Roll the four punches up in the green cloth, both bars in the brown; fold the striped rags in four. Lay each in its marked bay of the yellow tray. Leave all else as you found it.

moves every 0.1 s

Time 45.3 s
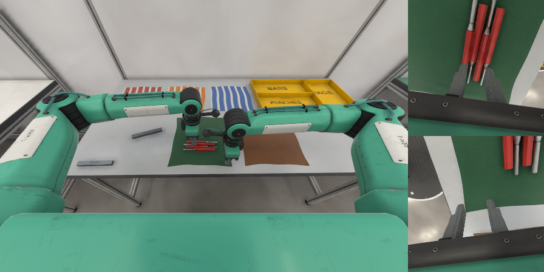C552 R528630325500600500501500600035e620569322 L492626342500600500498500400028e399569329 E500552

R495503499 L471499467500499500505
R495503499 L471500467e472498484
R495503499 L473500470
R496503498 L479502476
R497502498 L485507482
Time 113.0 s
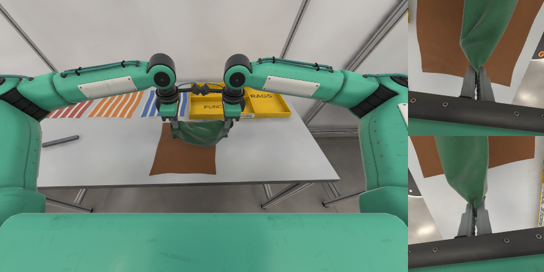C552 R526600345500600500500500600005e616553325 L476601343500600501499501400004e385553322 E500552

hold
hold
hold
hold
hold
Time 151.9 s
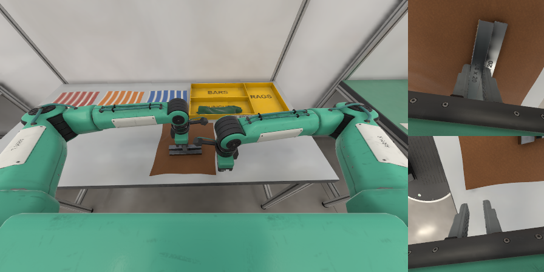C552 R521627314500600500499500600024e612574325 L482633340500600500502500400020e390575323 E500552

L500503499
hold
L501499499
hold
hold
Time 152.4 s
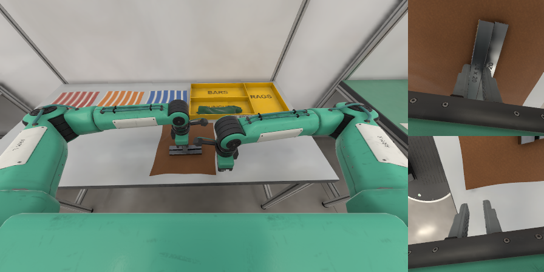C552 R521627314500600500499500600024e612574325 L482635340500600500502500400020e390575323 E500552

L500499499500500500510
L500499499500500500505
hold
hold
L500498499500500500503
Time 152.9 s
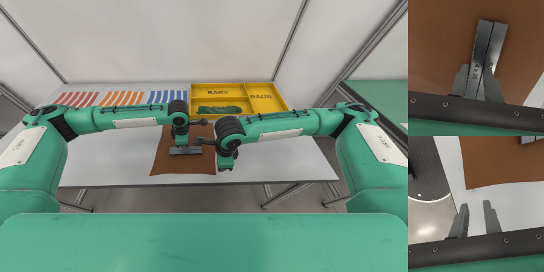C552 R521627314500600500499500600024e612574325 L482634340500600500502500400025e390575323 E500552

L500493499
L499488498
L497484495
L493483491
L485487483
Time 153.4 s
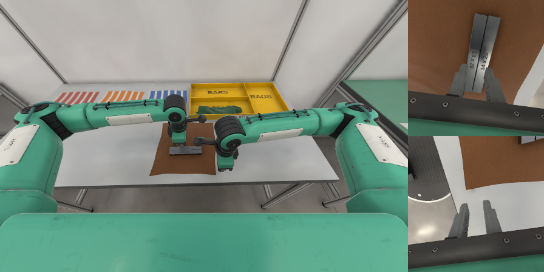C552 R521627314500600500499500600024e612574325 L480628337500600500502500400028e388572322 E500552

L477493474500501500497
L472497468500501500497
R499500499 L470499465
R496502500 L470500465e471496475
R491504500 L472500468
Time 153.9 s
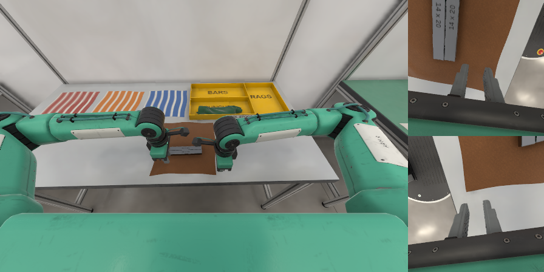C552 R519628315500600500499500600024e612574326 L464626320500600501501501400025e373571311 E500552

R486507500 L478502475
R483510500 L484506481
R482510500 L490511488
R483509500500500500500 L495513493
R487507500 L498513496
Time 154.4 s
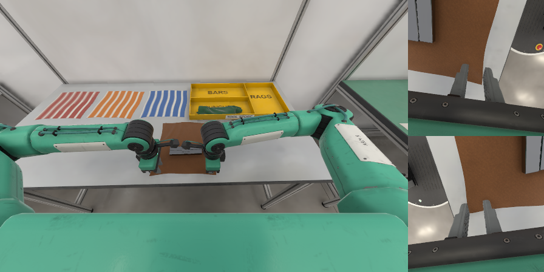C552 R510633315500600500499500600024e602578329 L458632313500600500501500400025e365572302 E500552

R491504499 L500511498
R496501499
R500500499
L501499499
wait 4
L501499500
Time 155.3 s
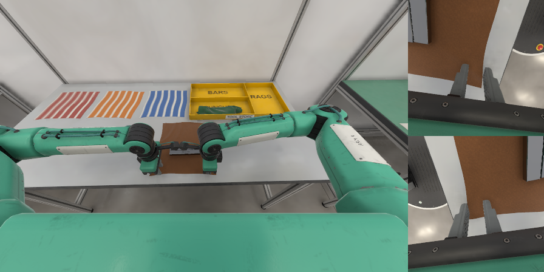C552 R509634315500600500499500600024e599580330 L458634312500600500501500400025e365574301 E500552

hold
hold
hold
R501502500 L501502499
R501505500 L501505500
R501506499 L500506500
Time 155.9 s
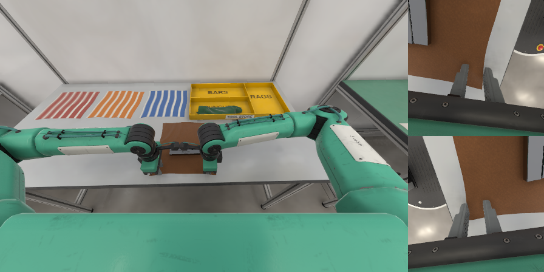C552 R509635315500600500499500600024e600580330 L458635313500600500501500400025e365574301 E500552

R501506499 L500505500
R500505500 L500504499
R500504500 L501504499
R501503499 L501504499
R501503499 L501503499
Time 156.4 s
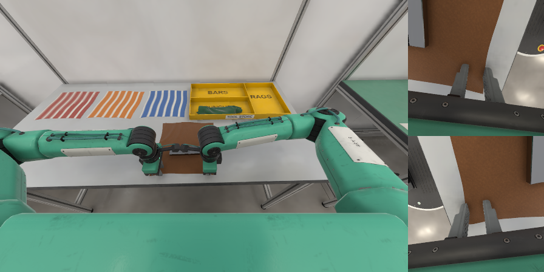C552 R509638315500600500499500600024e600582329 L458638313500600500501500400025e365576301 E500552

L500501500500500501497
hold
hold
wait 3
R500501500500500500495 L500501500501500500497
R500501500500500500490 L500501501501500500490
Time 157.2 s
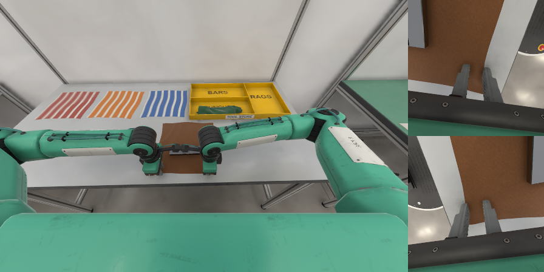C552 R509638316500600500499500600019e600582329 L458638313500600500501500400019e366576301 E500552

R501501501 L500501501500500500495
R501501501500500500497 L500501502500500500494
R500501502 L500501502500500500497
R500501502500500500497 L500501502500500500493
hold
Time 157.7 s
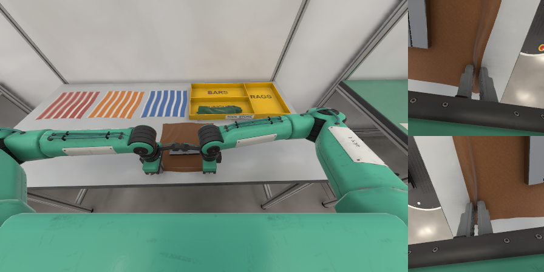C552 R509638317500600500499500600006e600582329 L458638314500600500500500400010e366576302 E500552

R501501501501500500497 L501501501
R501501502 L501501501500500500497
R501501502500500500500 L500501502
hold
R501501501 L500501501
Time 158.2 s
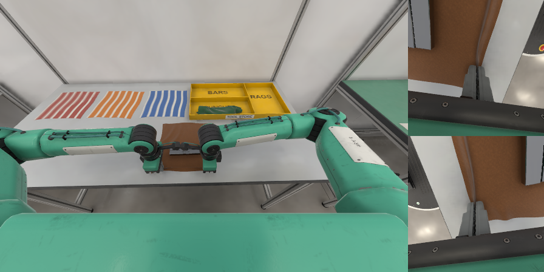C552 R509638317500600500499500600002e600582329 L458638315500600500500500400002e366576302 E500552

hold
hold
R500501500
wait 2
R501496500499500500500 L500496500499500500500
R501491501498500500500 L500491501498500500500
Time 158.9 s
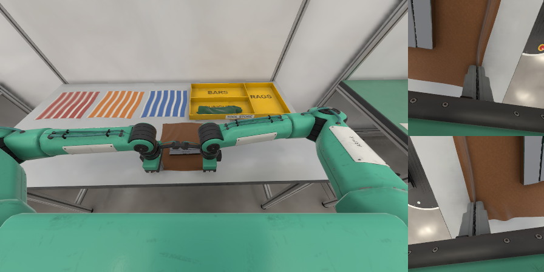C552 R509637318500600499499501600002e600581329 L458637315500600499500499400002e366575302 E500552

R500488502497500500500 L501488502497500500500
R500487502496500500500 L501487502496500500500
R501486504495500500500 L501486504496500500500
R501486506495500500500 L501486505495500500500
R501486508495500500500 L501486508495500500500e503490506
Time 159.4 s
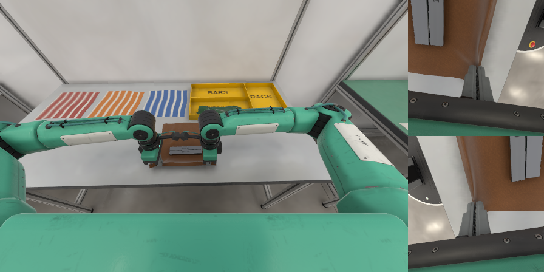C552 R509630320500600490499510600002e601578330 L458630318500600490500490400002e366572303 E500552

R500486510495500500500 L500486510495500500500
R500488512494500500500 L500487512494500500500
R500489514494500500500 L501488514493500500500
R501491517494500500500 L501490516494500500500
R501493518493500500500 L500493517494500500500
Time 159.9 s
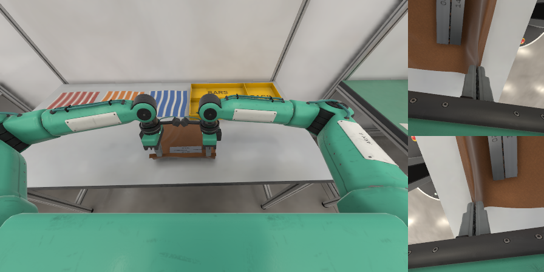C552 R509624329500598479499521598002e600576330 L458625326500598479500479402002e369569307 E500552

R500495518493500500500 L500496518494500500500
R500498518494500500500e494496503 L500498519494500500500
R500501518494500500500e493498503 L501500518494500500500
R500503518494500500500 L501502517494500500500
R501506516494500500500 L500505516494500500500
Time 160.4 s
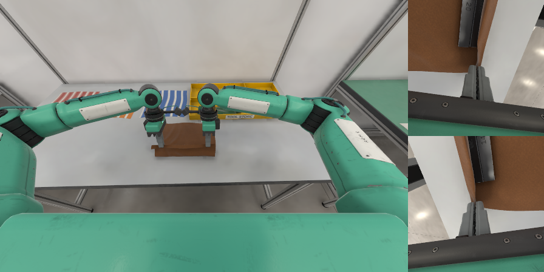C552 R508624339500594466499534594002e597575331 L458625337500594467500467406002e374569311 E500552

R501508514494500500500 L500507515494500500500
R500509513494500500500 L500509513494500500500
R500510511495500500500 L501510511495500500500
R500510509495500500500 L500510508495500501500
R501510507495500500500 L500510506495500501500
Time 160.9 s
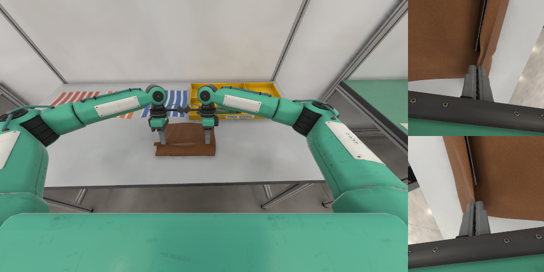C552 R508630346500590456499544590002e593578332 L458630343500590456500456410002e379572315 E500552

R501510504496500500500 L501510505496500500500
R500509503497500500500 L501509503497500500500
R500507502497500500500 L500507501497500500500
R501506501498500500500 L500506501497500500500e506502504
R501504500499500500500
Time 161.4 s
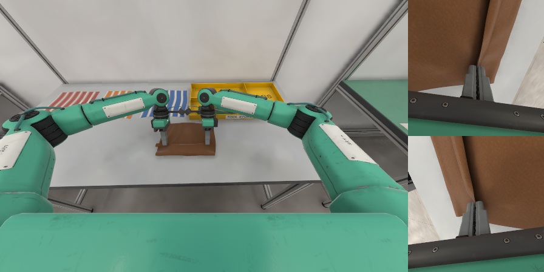C552 R508635348500587450499550587002e590582332 L458635345500587450500450413002e382575317 E500552

hold
hold
hold
R501498500500500500507 L500499500500500500510
R501497501501500500514 L500498502500500500514
R501497502 L501497502501500500500
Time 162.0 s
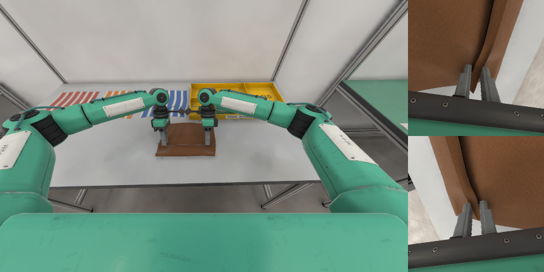C552 R509635348500587451499549587016e590582332 L457635346500587450500450413016e383575317 E500552

R501497502501500500503 L501497502502500500503
R500497503502500500500 L500497503502500500500
R500495504504500500500 L500495504503500500500
R500492508507500500500 L500492508506500500500
R501490512509500500504 L501489512510500500504
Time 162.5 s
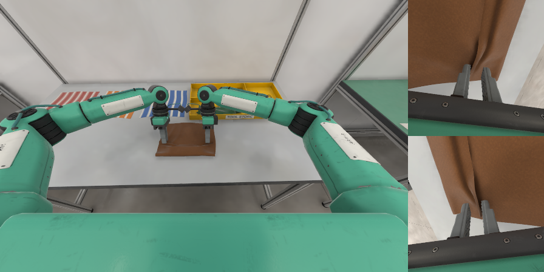C552 R508632351501590456499544590019e591579332 L457633348500590456500456410019e382573317 E500552

R501489514510500500500 L501488514511500500500
R500489515511500500500 L500489516511500501500
R500491518511500501500 L500492518511500501500
R500495522511500501500e499487503 L501495522511500500500
R500499528513500500500e497489503 L501498528513500500500
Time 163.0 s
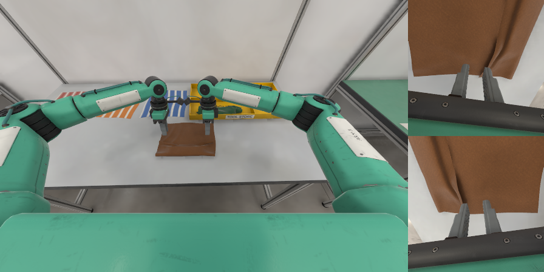C552 R508628361500597475499525597023e591573334 L457628359500597475500475403023e381569318 E500552

R500500533514500500500 L501500532514500500500
R500501532514500500500 L500501532514500500500e506496505
R500502528513500500500 L500502529513500500500
R501506520509500501500 L501506520509500500500
R501509511505500501500 L501509511505500500500
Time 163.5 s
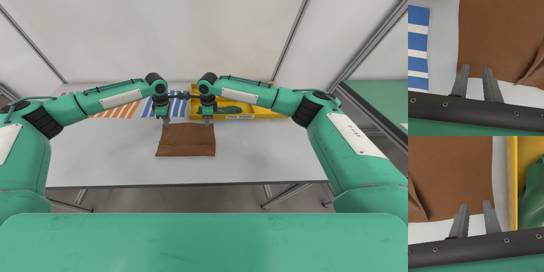C552 R508630377500600498499502600023e590571334 L458630375500600498500498400023e383568319 E500552

R501510505503500500500 L501510504
R500509501 L501509500
R500505499 L500505499
hold
hold
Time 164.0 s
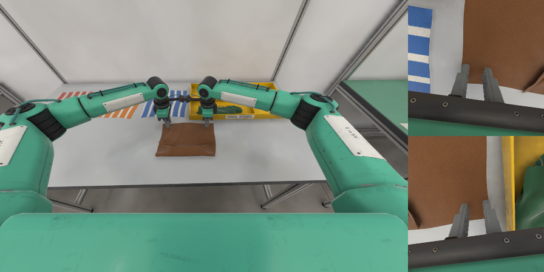C552 R508634379500600500499500600023e590573334 L458634376500600500500500400023e384570319 E500552

hold
R501502500 L501501501
R501504501 L501504502
R500505502 L501506502
R500505502 L500505502
R500505501 L500504502
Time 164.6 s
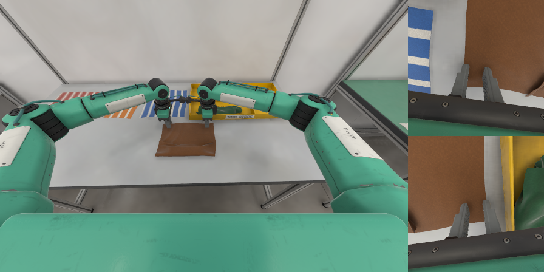C552 R508636380500600500499500600023e589574334 L458637377500600499500499400023e385571319 E500552

R500504500 L500504501
R501503499 L501504500
R501503499 L501503499
L500502499
L500500499
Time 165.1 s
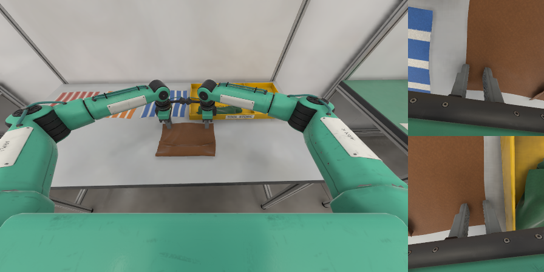C552 R508638380500600500499500600023e588575334 L458639378500600500500500400023e385573320 E500552

hold
hold
R501501498500500500496 L500500498500499500496
R501501497500500500490 L500500497500499500490
hold
R501501497500500500497 L501500497500500501497
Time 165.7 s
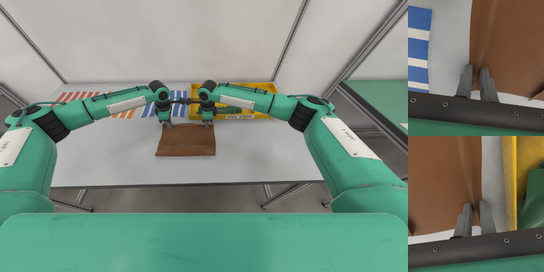C552 R508638380500600500499500600013e589575334 L458639378500600500501500400013e385573319 E500552

L501500497
R501501497500500500497 L501500497500501500497
R501501496 L500500497
R501501496500500500497 L500500497500500500497
L500500497
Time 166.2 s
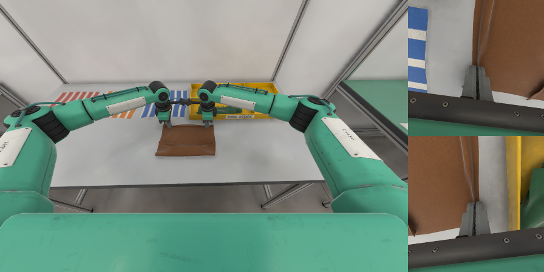C552 R508638379500600501499499600002e589575334 L458639376500600500500500400002e384573319 E500552

R501501497 L500500497
R501501496 L500500497
L501500497
R501501498
hold
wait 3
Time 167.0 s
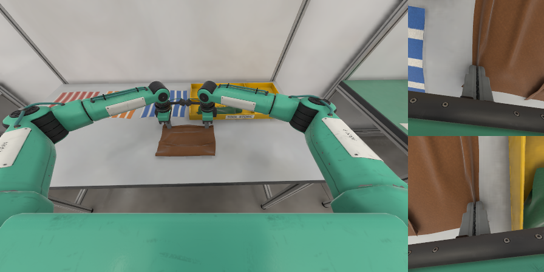C552 R508638378500600501499499600002e590575334 L458639376500600500500500400002e384573319 E500552

R501495498 L500494498
R501490498 L500489498
R501486497 L501485497
R501486496 L501485496
R501485495e500491502 L501484495e499491501
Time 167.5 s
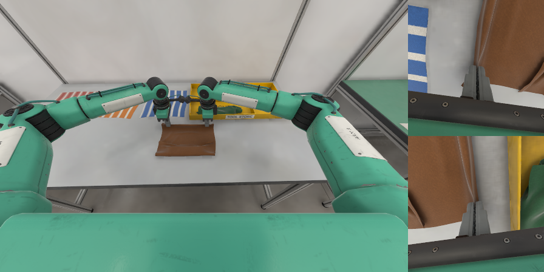C552 R508633376500600501499499600002e591573334 L458633374500600500500500400002e383571318 E500552

R501483493499501500500 L501483493
R501482491 L501482491
R500482489 L501482489
R500482487 L500482487
R501483484 L501482484
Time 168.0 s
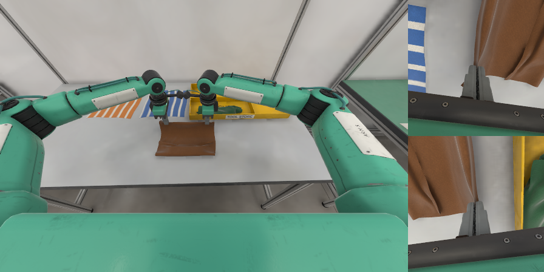C552 R508623371500600500500500600002e593568334 L458623369500600500500500400002e380566317 E500552

R501483481 L501483481
R501483479 L501483479
R501485477 L501484476
R501487474e505494499 L501486474
R501489472e505493499 L501489472
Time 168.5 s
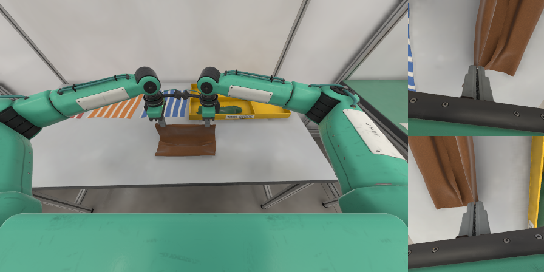C552 R508615359500600500500500600002e597565333 L458615356500600500501500400002e375563314 E500552

R501490471 L501491471
R501493470 L501494470
R501496469 L501496469e492496493
R501499468 L501498468
R501501469 L501500468
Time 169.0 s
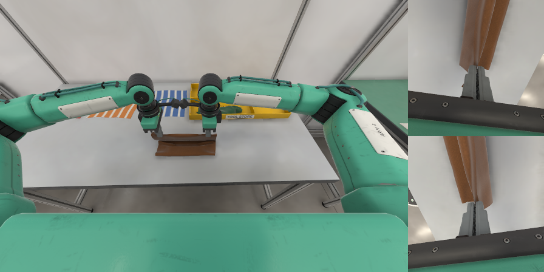C552 R508613342500600500500500600002e600564332 L458613340500600500500500400002e370561309 E500552

R501503470 L501504469
R501506470 L501507471
R501508472 L501509473
R501510474 L501510474
R501512476 L501512476
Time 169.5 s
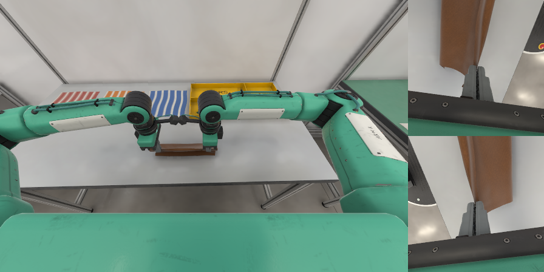C552 R509618327500600500500500600002e601568332 L458618325500600500501500400002e367564306 E500552

R501513478 L501513478
R501514481 L501514481
R501514483 L501515484
R500514486 L501515487
R500515488e499507499 L501514488
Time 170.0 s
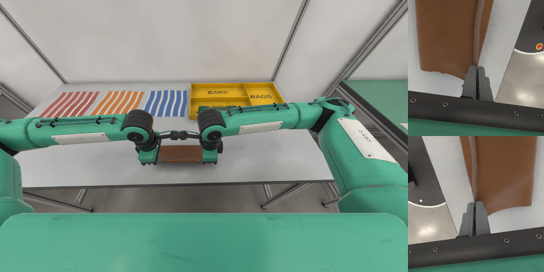C552 R508626318500600500500500600002e600573331 L458626316500600500501500400002e366569304 E500552

R501514490 L500514490
R501513492 L500514492
R501512494 L500513494
R501511496 L501511496
R501510497 L501509497
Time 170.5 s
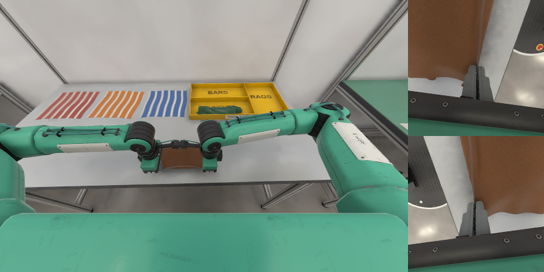C552 R509633315500600500500500600002e600577330 L458634313500600500500500400002e366573302 E500552

R501508498 L501508497e501501501
R500504498 L500504498
hold
hold
R501500499
R501500499500500500510 L501499499500500501510
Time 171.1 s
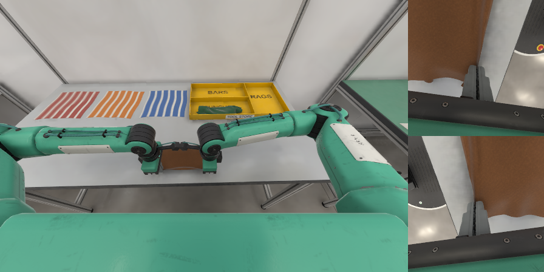C552 R509635315500600500500500600002e600579330 L458635313500600500500500400002e366573302 E500552

R501499498500500500508 L501499498500500501507
R501498497500500500506 L501499497500500500508
R501497496 L500498496
R501497496 L500497496500500500505
R501494497 L500495497
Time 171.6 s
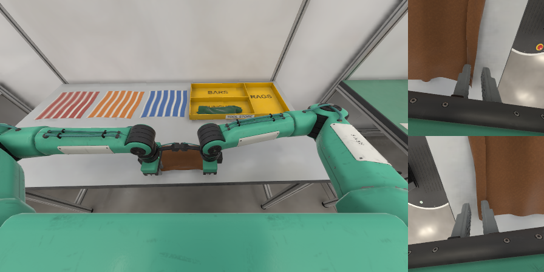C552 R509634314500600500500500600018e600579330 L458635311500600500500500400018e366573302 E500552

R500489499500500500504 L500492498
R500483500 L500486499
R498479501500500500512 L499481500501500500505
R491481509 L495477503500497500500
R482487518500500500516 L490476509500494500500
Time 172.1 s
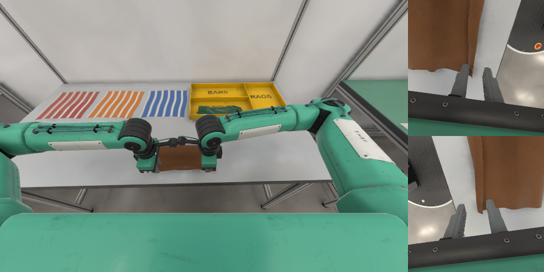C552 R507626316500600500500500600034e597574332 L457626312500600500502500400023e364569302 E500552

R474493526 L483481518500490500500
R470497531501500500517 L477486524500485500506
R469499533 L475488527500483500500
R469500532500500500511 L475487527500483500500
R474501528 L475487527500484500500
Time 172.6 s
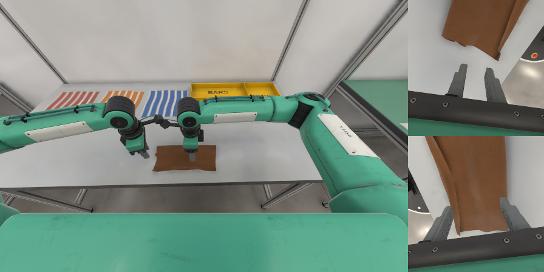C552 R493624331501600500500500600076e583572336 L446619324500600500526500403029e357563293 E500552

R479503522 L474488527501484500506
R486507514e486499502 L475488527501483500500
R493511507501500501500e493502500 L475487527500483500500e496492494
R498511503 L476488526500484501500
R500510501501500501503 L478489525501485501504
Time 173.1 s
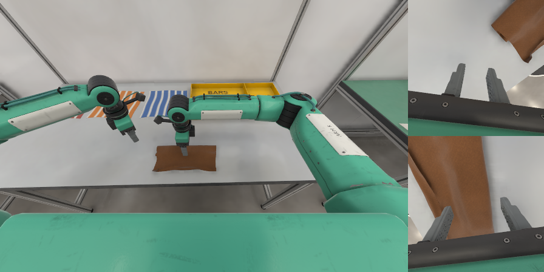C552 R484629340500600500500500600078e576573337 L431613341500600500557500418035e354560287 E500552

R500506499 L481491521501488500500
R501501499500500500500 L484492516500490500500
R501499499 L489493511500493500500
L494495507501495500500
L497497503
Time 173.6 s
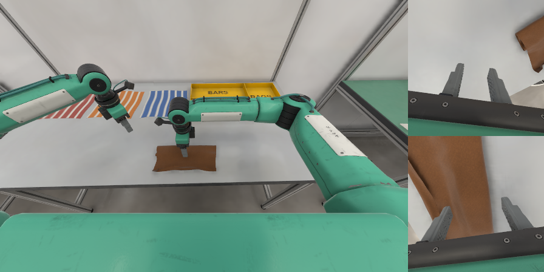C552 R484631340500600500500500600081e576574336 L423609349500600500571500429039e353559286 E500552

hold
hold
hold
R501503498
R501506497
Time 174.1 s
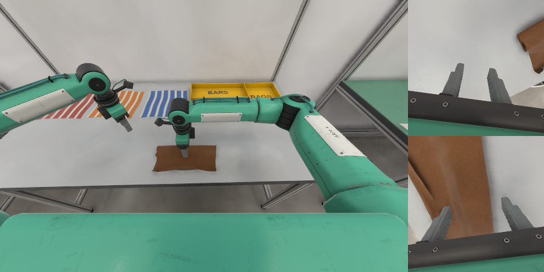C552 R484631340500600500500500600081e576575336 L422609350500600501571500430039e353559286 E500552

R501507497
R501507498
R501506498
R501505498
R501505499
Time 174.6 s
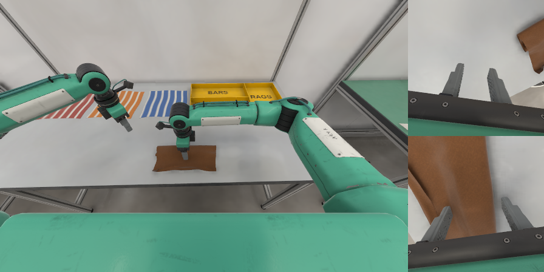C552 R484636339500600500500500600081e576577336 L422609350500600501571500430039e353559286 E500552

R501505499
R500505499
R500504499
R501502499
hold
